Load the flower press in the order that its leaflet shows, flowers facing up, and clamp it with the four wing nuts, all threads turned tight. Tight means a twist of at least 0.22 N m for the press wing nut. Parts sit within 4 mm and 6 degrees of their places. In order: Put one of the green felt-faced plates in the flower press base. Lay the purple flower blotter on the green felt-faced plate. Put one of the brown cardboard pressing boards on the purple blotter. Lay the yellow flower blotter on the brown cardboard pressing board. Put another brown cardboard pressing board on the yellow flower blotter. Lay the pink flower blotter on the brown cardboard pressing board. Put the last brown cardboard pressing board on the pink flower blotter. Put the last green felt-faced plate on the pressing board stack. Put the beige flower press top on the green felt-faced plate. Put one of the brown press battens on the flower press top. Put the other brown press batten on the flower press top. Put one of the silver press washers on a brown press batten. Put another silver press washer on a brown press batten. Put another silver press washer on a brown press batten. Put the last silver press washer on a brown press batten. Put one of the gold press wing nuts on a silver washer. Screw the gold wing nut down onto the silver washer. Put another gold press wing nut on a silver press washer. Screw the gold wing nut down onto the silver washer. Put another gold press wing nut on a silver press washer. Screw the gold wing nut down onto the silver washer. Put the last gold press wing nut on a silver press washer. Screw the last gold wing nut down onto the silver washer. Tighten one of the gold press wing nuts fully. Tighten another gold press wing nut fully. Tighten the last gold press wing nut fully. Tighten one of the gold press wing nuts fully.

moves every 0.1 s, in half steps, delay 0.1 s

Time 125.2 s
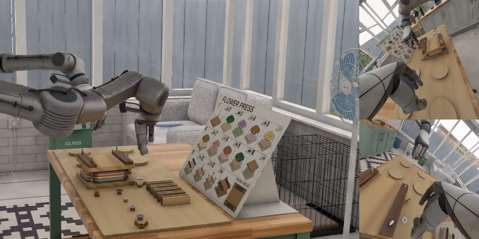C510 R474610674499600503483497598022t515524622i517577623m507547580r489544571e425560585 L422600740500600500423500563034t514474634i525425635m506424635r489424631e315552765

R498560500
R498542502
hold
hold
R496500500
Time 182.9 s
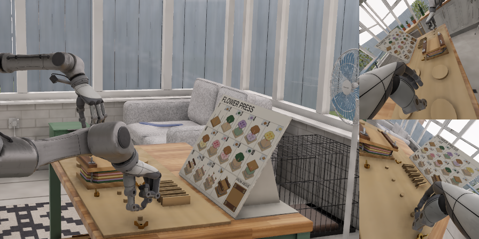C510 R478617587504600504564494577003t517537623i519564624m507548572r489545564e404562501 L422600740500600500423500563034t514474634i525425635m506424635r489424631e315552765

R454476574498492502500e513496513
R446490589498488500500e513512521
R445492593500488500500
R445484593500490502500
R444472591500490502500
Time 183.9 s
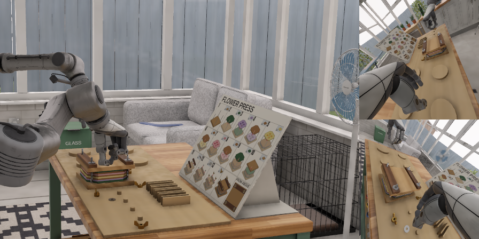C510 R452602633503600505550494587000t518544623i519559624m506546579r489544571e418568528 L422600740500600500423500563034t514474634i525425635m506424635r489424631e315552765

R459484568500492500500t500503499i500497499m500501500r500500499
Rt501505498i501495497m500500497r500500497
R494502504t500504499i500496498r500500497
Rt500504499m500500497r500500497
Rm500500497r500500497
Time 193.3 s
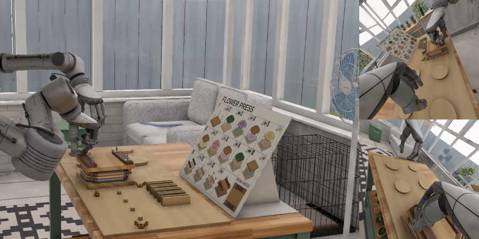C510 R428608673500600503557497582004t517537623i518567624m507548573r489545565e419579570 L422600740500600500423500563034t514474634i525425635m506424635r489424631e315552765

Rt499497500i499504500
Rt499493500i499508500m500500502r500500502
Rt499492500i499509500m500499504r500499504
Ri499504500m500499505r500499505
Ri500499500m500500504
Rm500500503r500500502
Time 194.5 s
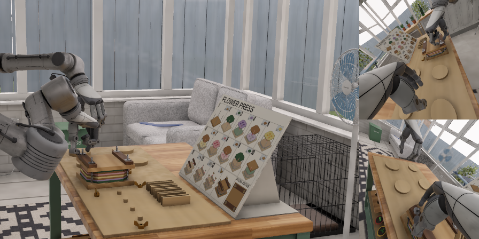C510 R428604673501600503557497582016t516528623i517573624m507547580r490544571e420577570 L422600740500600500423500563034t514474634i525425635m506424635r489424631e315552765

R498462502
R498476502
hold
hold
hold
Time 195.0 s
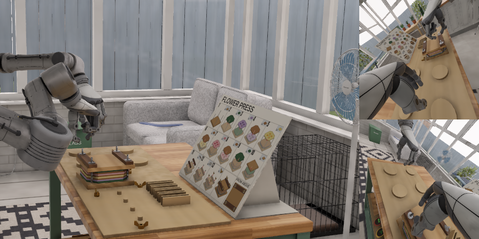C510 R428598673500600503557497582016t516528623i517573624m507547580r490544571e421574571 L422600740500600500423500563034t514474634i525425635m506424635r489424631e315552765

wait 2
Rt499498503i499504504
Rt497488509i498517510
Rt495473512i499530511
Rt494468507i500532505
Rt496475501
Rt498487498
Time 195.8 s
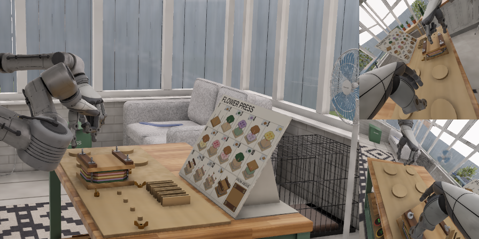C510 R428598673500600503557497582063t510498635i516608635m507547580r490544571e421574571 L422600740500600500423500563034t514474634i525425635m506424635r489424631e315552765

hold
hold
R517500511500484500500t500501500i500498500
R535500520500468500500t501505500i500495501
R545500522500462500500t501508501i500493501
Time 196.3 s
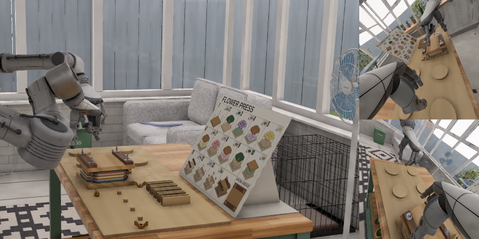C510 R432598675500600502547498588069t509493634i516609635m507547580r490544571e423571571 L422599740500600500423500563034t514474634i525425635m506424635r489424631e315552765

R547502522500462500500t501509500i500491500
R547500524500462500500t501510500i500490500
R545500524500462500500t502510500i500490500
R545500524500460500500t502510500i500490500
R545500522500462500500t502511500i500489500
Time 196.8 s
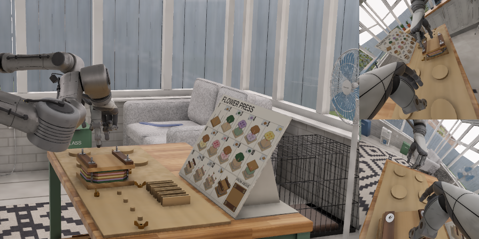C510 R445598681499600501513499599046t512508634i516593635m507547580r490544571e426561575 L422599740500600500423500563034t514474634i525425635m506424635r489424631e315552765

R545500522500462500500t502511500i500489500
R545500522500462498500t502510500i500489500
R545498524500462498500t501509500i500489500
R543500524500464498500t501507500i500489500
R541508522500464498500t501507500i500493500
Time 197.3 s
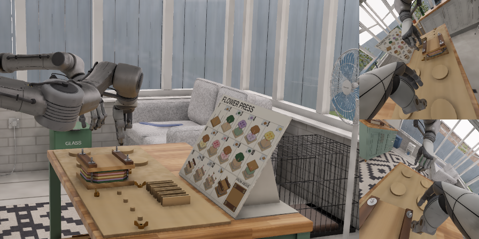C510 R458598686499600500477500597022t514523634i516576635m507547580r490544571e426552589 L422600740500600500423500563034t514474634i525425635m506424635r489424631e315552765

R537518518500468498500t501508500i500495500
R521534513500480498500t500501500i501495499
R504548506t501512497i502484496m500500498r500500498
R498556500t500501500i500498500m499500500r499500500
R500554498i499504501r500500501
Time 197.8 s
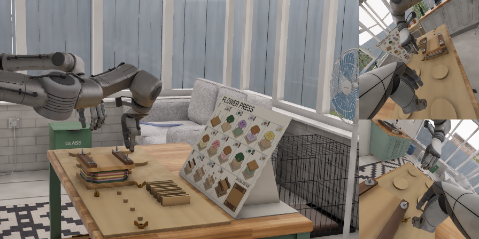C510 R463608689500600500462500593005t516534633i518562633m507547579r489544570e421552602 L422600740500600500423500563034t514474634i525425635m506424635r489424631e315552765

R498552500t500507499i501496499m500500499r500500499
R498544504t500499501i500503501m500500501r500500501
R498528502t500501500i499500500r500500501
Rt499496501i498506501r500500501
hold
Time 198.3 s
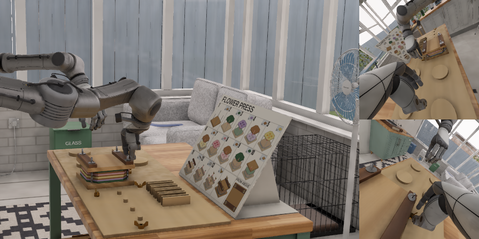C510 R463617689500600500462500593008t516533634i517567635m507547580r489544572e419556604 L422600740500600500423500563034t514474634i525425635m506424635r489424631e315552765

hold
hold
hold
R498518504
R498534504
R498534502
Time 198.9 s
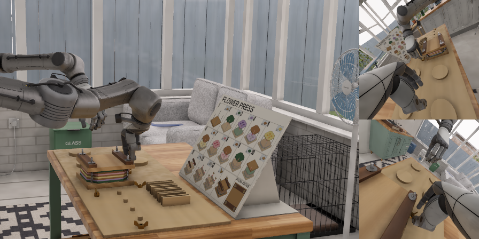C510 R463619689500600500462500593010t515532634i516569635m507547581r489544571e418557606 L422599740500600500423500563034t514474634i525425635m506424635r489424631e315552765

R498524502
R504512502500502498500
R510504501500504496500
R510500499502504494500
R506500500502504494500
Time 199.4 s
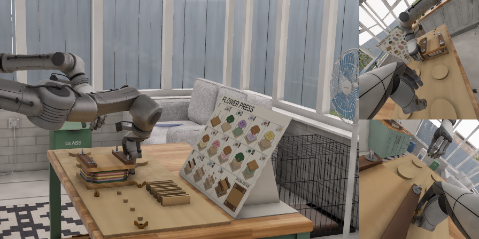C510 R465623689502600500464500593010t515532634i516569635m507547581r489544571e417558606 L422599740500600500423500563034t514474634i525425635m506424635r489424631e315552765

R506502498502506494500e520508455
R504502498502504494500
R504502498502504494500
R504502498502504496500
R498500504502502496500
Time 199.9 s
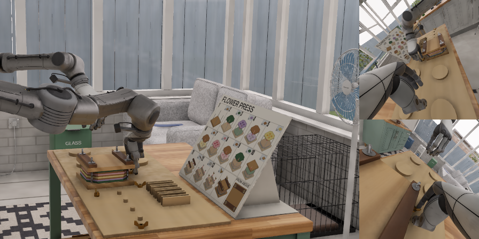C510 R467623688507600502468501595010t515532634i516569635m507547581r489544571e419560601 L422600740500600500423500563034t514474634i525425635m506424635r489424631e315552765

R494500508
R493502512
R493502512
R494500508
R496500504
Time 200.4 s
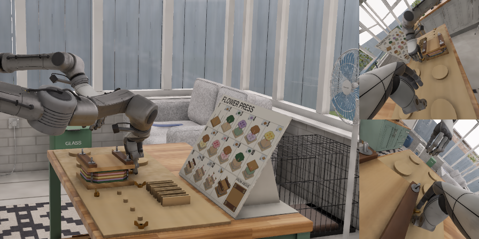C510 R466623690508600502468501595010t515532634i516569635m507547581r489544571e419560602 L422600740500600500423500563034t514474634i525425635m506424635r489424631e315552765

hold
hold
R498502502500516500500
R498502500500530500500
R498502496500534498500
R498502496500536498500
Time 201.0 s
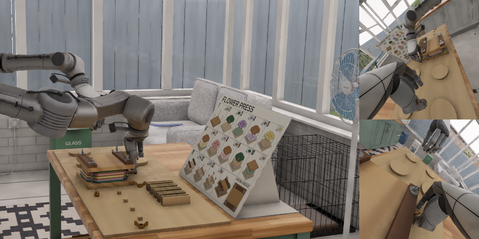C510 R466623690509600501482501598010t515532634i516569635m507547581r489544571e420563596 L422600740500600500423500563034t514474634i525425635m506424635r489424631e315552765

R496502498500536498500e515514445
R496502500500534498500
R498502500500534498500
R496502500500536500500
R496502498500536498500
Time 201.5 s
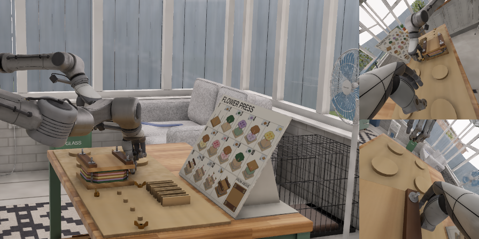C510 R466623689510599497516501599010t515532634i516569635m507547581r489544571e421567590 L422600740500600500423500563034t514474634i525425635m506424635r489424631e315552765

R498502498500534498500
R496502500500534498500
R492504500500536498500
R490506501500536496500
R492506500498536496500
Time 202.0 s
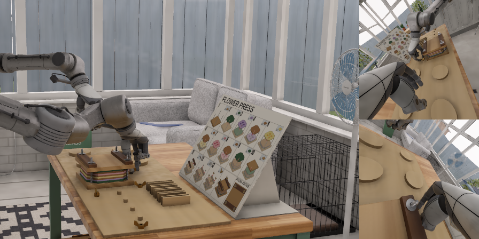C510 R467623688508599494547502588009t516532634i516569635m507547581r489544571e419571590 L423600740500600500423500563034t514474634i525425635m506424635r489424631e315552765

R492506500498538496500
R492508500500538494500
R490508501500536494500e495518486
R490508501500536494500t500497501
R490508502500536494500
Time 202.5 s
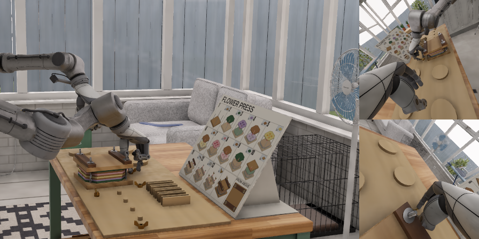C510 R467622687506599490573502568008t516534634i516569635m507547581r489544571e416573594 L422600740500600500423500563034t514474634i525425635m506424635r489424631e315552765

R490508502498536494500t499496501
R490510501498536494500t499496500
R490510501498534494500t499495500
R492510500500522494500
Rt499493500
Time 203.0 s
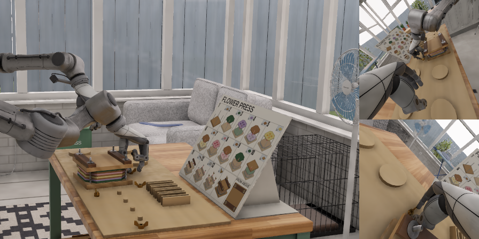C510 R467622686503599488591502542007t516534634i516569635m507547581r489544571e412575601 L422600740500600500423500563034t514474634i525425635m506424635r489424631e315552765

hold
hold
R496502504t499493501
R500494504
R506488506500496496500t499494501
